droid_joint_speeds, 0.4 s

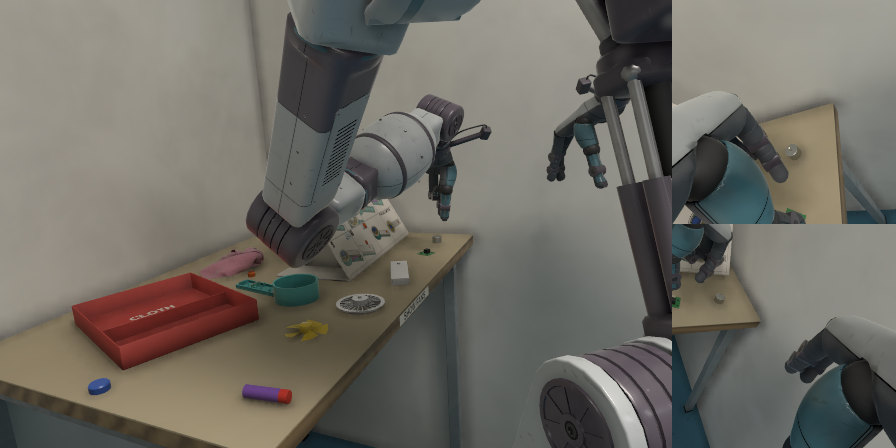R joints 11 34 10 138 32 -93 19, 496 -339 188, 0 0 -100, 100 0 0, 119, tips 21 -14 152, 30 130 154, 6 130 155. L joints 55 12 -54 100 15 -85 41, 684 -116 111, 0 2 -100, -96 27 1, 19, tips 21 -30 153, 23 -85 154, 9 -55 93. Torso joints 524. Base. Camera -432 378 358, 96 -20 -21, -22 -97 -8

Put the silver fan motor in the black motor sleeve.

[0.00, 0.00, 0.00, 0.00, 0.00, 0.00, 0.00, 0.00, 0.000, 0.000, 0.000, 0.000, 0.000, 0.000, 0.000, 0.000, 0.000, 0.30, -0.06, -0.03, -0.76, 0.78, 0.70, -1.14, 0.84, 0.000, 0.000, 0.000, 0.000, 0.000, 0.000, 0.000, 0.000, 0.000, 0.000, 0.000, 0.000, 0.000]
